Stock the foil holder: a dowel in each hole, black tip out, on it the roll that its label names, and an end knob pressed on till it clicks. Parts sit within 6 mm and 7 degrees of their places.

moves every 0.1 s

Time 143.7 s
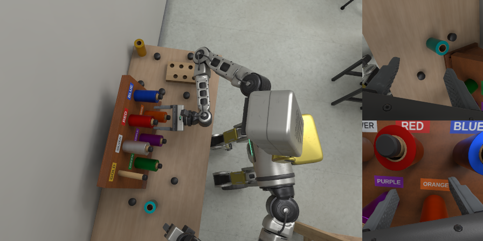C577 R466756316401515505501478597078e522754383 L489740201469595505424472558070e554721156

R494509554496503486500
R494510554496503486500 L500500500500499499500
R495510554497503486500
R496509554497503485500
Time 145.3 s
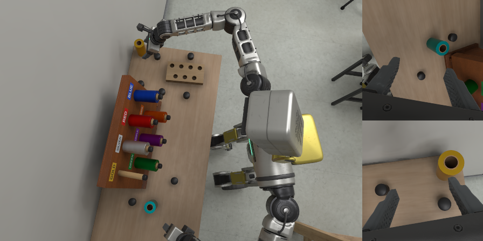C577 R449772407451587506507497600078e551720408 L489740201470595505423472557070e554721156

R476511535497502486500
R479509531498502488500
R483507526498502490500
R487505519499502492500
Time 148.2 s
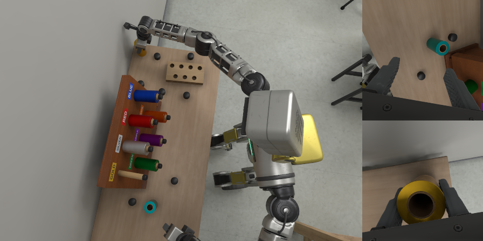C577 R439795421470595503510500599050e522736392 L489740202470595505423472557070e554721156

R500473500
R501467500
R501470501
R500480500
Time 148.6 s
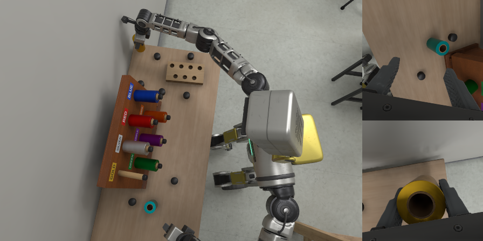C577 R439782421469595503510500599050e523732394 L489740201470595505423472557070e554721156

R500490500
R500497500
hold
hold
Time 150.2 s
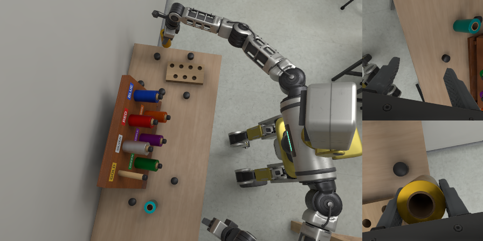C577 R474780426469595503510500599050e559731399 L524740206470595505423472557070e589721161

hold
hold
hold
hold
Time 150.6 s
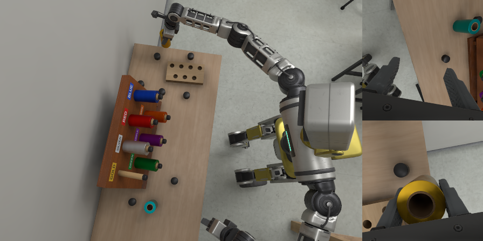C577 R473780426469595503510500599050e558731399 L524740206470595505423472557070e588721160

R501497493501500502500
R503493485501499504500
R505488473502499506500
R506485464502498508500
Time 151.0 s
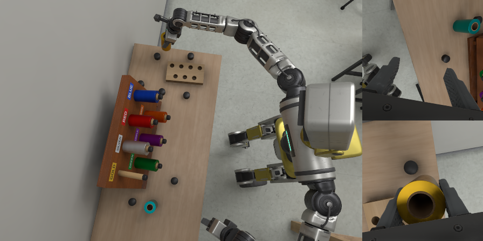C577 R475777417463593505509498600050e565731403 L524740206470595505423472557070e588721160

R507482456503498510500
R508479451503498511500
R509479447503497511500
R509480447503497511500
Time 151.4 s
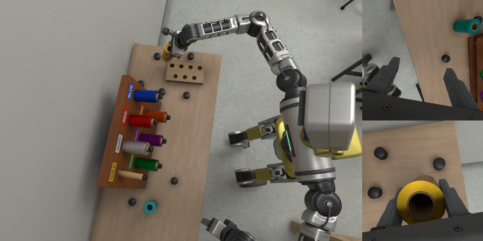C577 R479768396448585508507494600050e577727409 L524740206470595505423472557070e588721160

R508481447502498510500
R508482447502498509500
R508482447502498508500
R508483447502498507500
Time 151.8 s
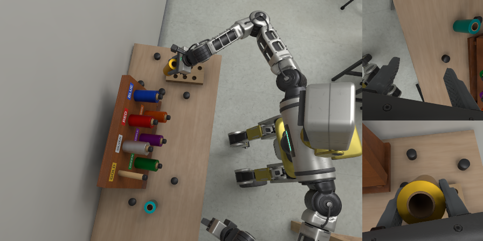C577 R482762376438578510505492600050e577727409 L524740206470595505423473557070e588721160

R507483447502498507500e479510490
R507483447502499507500
R508483447501499507500
R508484447501498506500
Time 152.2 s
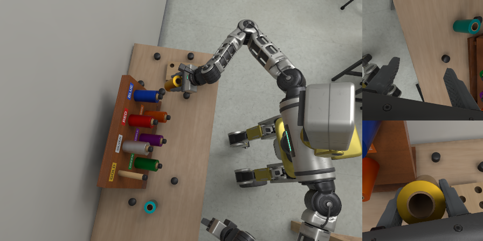C577 R486754350429570510504490599050e566733403 L524740206470595505423472557070e588721161

R508484447502498506500
R508484447502499507500
R508484447502499507500
R508484447502498507500
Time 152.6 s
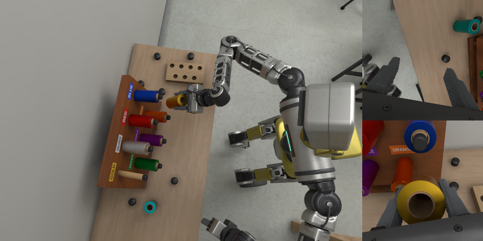C577 R490747327422562511503487599050e549739388 L524740206470595505423472557070e588721161

R508483447502498507500e465501453
R507483447502499507500e468497451
R504485446503498508500e472494448
R501487446503498509500e477490450
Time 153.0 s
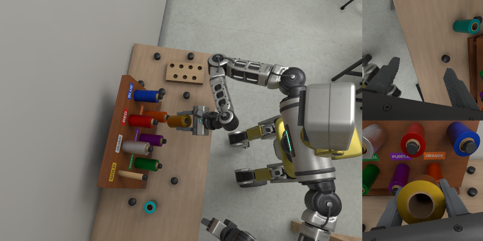C577 R492740306416553511503484599050e535738367 L524740206470595505423472557070e588721160

R495488446503497511500e482487453
R490489446504497514500e487489453
R487491446504497515500e491490454
R487491445504497515500e494490455
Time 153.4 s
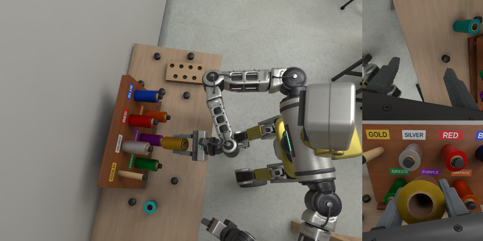C577 R488735279406533511504478598050e529733345 L524740206470595505423473557070e588721160

R487491445504496515500e498492455
R486491446505496515500e501491456
R487491448505497514500
R488492451504497513500
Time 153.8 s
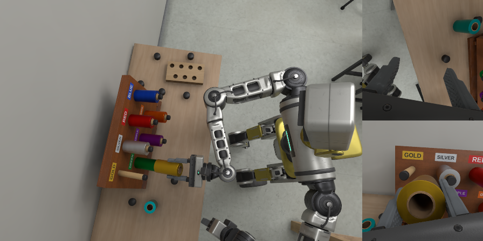C577 R483731256401511509505472596050e530730325 L524740206470595505423473557070e588721160

R491494462503497510500
R494496476502498506500
R496498488501498503500
hold
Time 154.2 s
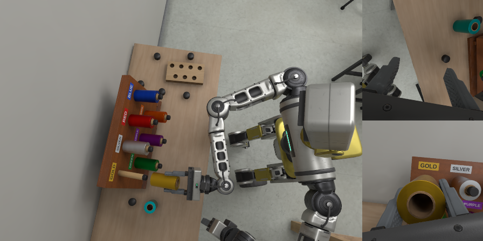C577 R481730246400502506505471595050e532729315 L524740206470595505423472557070e588721161

R499500500500500500500
hold
hold
R495502502
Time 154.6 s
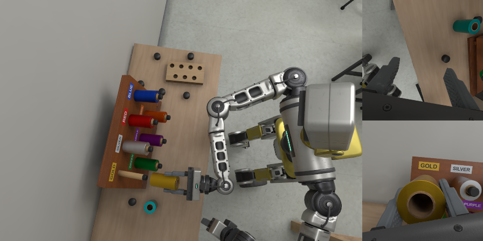C577 R481730246400502506505471595050e532729315 L524740206470595505423472557070e588721160

R489504503
R485506503
R484506503e499499502
R487504502
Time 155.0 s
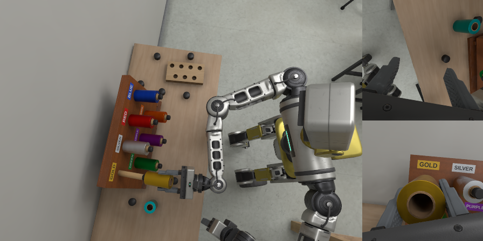C577 R474732248400502506506471595050e532729316 L524740206470595505423472557070e588721160

R491501501
R496501501
hold
hold
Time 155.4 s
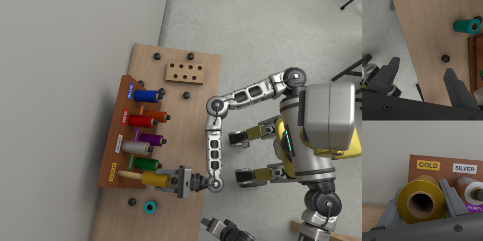C577 R472733248400502506505471595050e532729317 L524740206470595505423472557070e588721160

R490503501
R479507503
R466511506
R457514508
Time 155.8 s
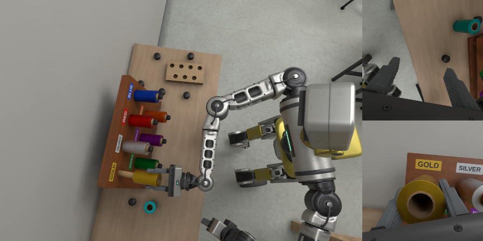C577 R461736250400502506506471595050e532731316 L524740206470595505423472557070e588721160

R455515508e502501491
R460514506
R473509504
R486505502
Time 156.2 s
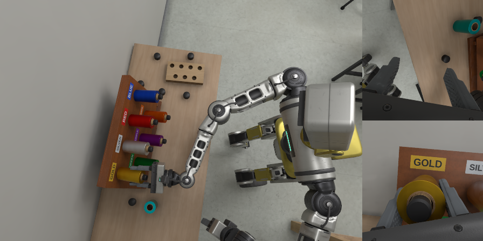C577 R447741252400502506505471595050e534731313 L524740206470595505423472557070e588721160

R494501501
R498500501500500500519
hold
hold
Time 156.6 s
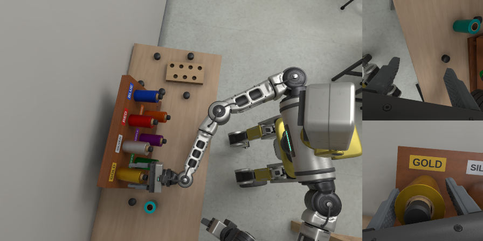C577 R445742252400502506505471595069e534732312 L524740206470595505423472557070e588721160

hold
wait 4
R507498498
R516495497
R528492497500500499500
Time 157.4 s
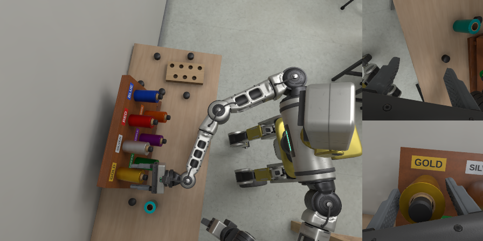C577 R448741252400502506505471595069e533732313 L524740206470595505423472557070e588721160

R538491499500500498500e494497517
R541497506501499495500e493498523
R539506516502498490500e492500528 L500501501500500500490
R534517527502497485500 L496505504500499499500
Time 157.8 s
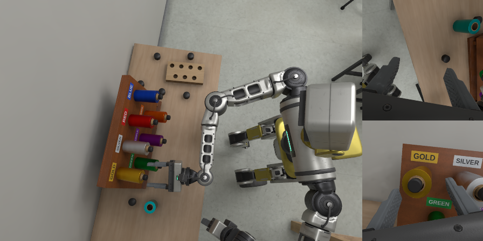C577 R466740254401510504501469595069e530731323 L524740206470595505423472557068e588721160

R531524534503497483490 L492511509500497498500
R529527538503497482500 L486521516500494496500
R528526539503496481500e501507544 L480529522500491495500
R524526542503496480500e503503547 L476535526501490494500
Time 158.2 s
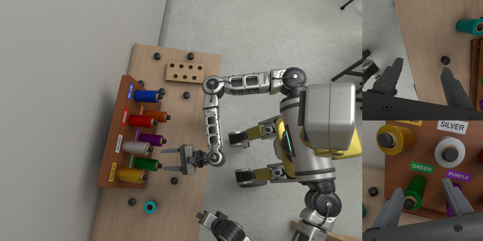C577 R479750270407536499486467593059e529735342 L518749213475597503417477550060e580724165

R521525546503496480500 L475537528501490494500
R519524548503496481500 L475537529500489494500
R518523549503496481500 L475537529500489494500
R518523550503496480500 L474537529501490494500
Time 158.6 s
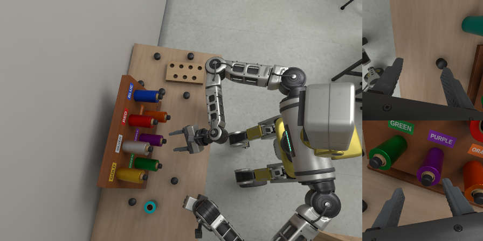C577 R487760290420560496471468590059e534736364 L507765225484599500408485536060e565731177

R518523550503496480500e522494549 L474538529501490494500
R517522550503496481500 L475537529501489494500
R516522549503496481500 L475537529501489494500
R515523548503496481500 L476535527501490495500
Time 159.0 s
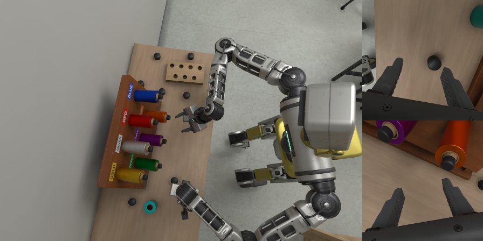C577 R495770312442581494457475587059e544734385 L496782238495600500402495520060e554737193

R512523547503496481500 L478531525501491496500
R509525547503496481500 L483523518500493497500
R507525546503496481500 L489514511500496498500
R508524546503496481500 L494506505
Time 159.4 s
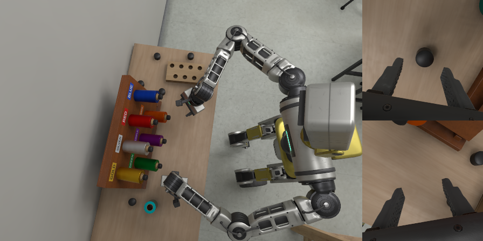C577 R499781333467594495446485583059e555732396 L489792246500600500400500510060e549739207

R508523545503496482500
R507522544503496483500 L500500500
R507521540503496484500
R505515530503497488500
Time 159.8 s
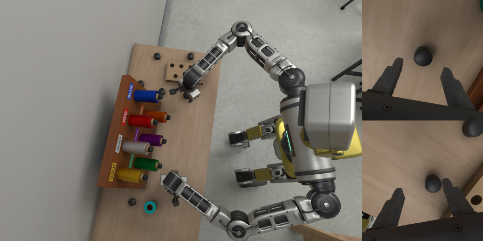C577 R502790352493600498438497579059e560731400 L488793246500600500400500510060e549740207

R503509519502498492500
R502504508
R501502502
hold
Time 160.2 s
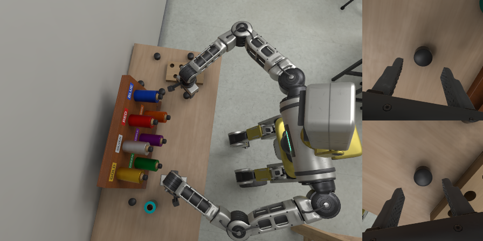C577 R503793357500600500437500578059e561731400 L488793246500600500400500510060e549740207

hold
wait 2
R499499500 L499500500
hold
hold
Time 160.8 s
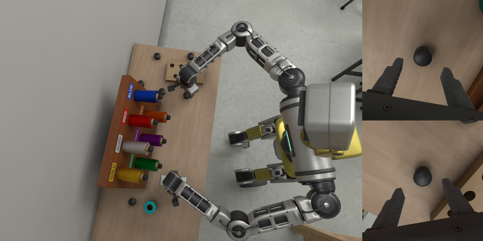C577 R503793357500600500437500578059e560731400 L488793246500600500400500510060e549740207

hold
L500508499
L500518499
L500528500e501508504
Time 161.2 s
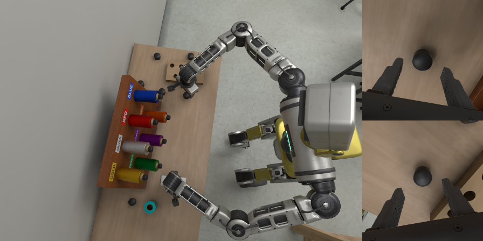C577 R503793357500600500437500578059e560731400 L488798246500600500400500510060e549741208

Re499497500 L500532501
L500525501
L500514500
L500505500
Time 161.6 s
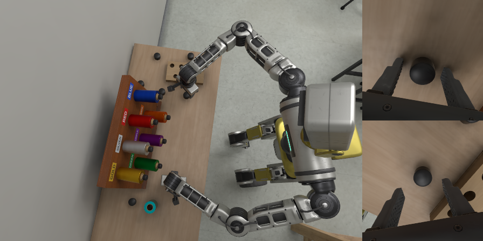C577 R503793357500600500437500578059e560731400 L488807246500600500400500510060e550744210

hold
hold
L500500499500499500464
hold
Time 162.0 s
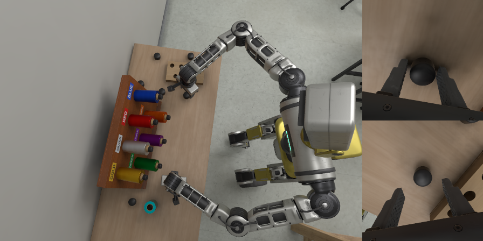C577 R503793357500600500437500578059e560731400 L488807246500600500400500509035e550745210

hold
hold
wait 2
L500494500
L500487499500501501500
